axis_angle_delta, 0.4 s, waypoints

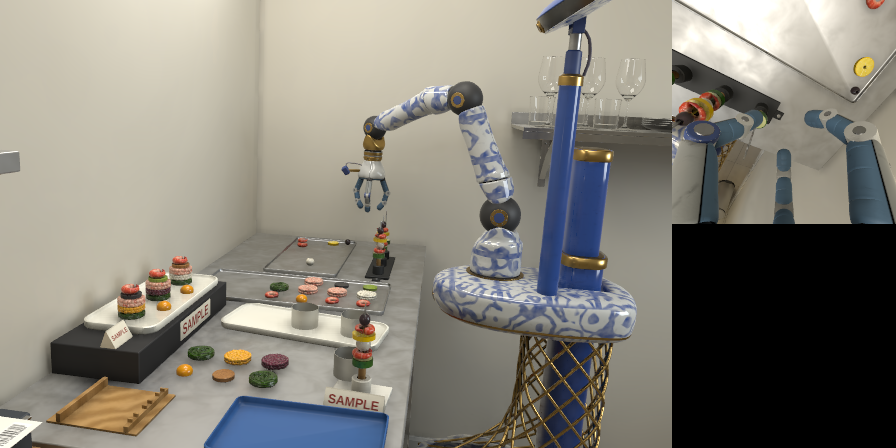R 452 -197 173, 2 -2 -100, -3 -100 2, 53, tips 0 -35 146, 29 17 147, -30 17 146. Base. Camera 233 1734 498, 16 -97 -20, -98 -17 4

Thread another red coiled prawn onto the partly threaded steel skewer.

position: 13.1 -3.9 -5.8; rotation: -0.29 -0.37 -0.88 9.5; gripper: 5.3; thumb: 0.0 0.0 0.0; index: 0.0 0.0 0.0; middle: 0.0 0.0 0.0
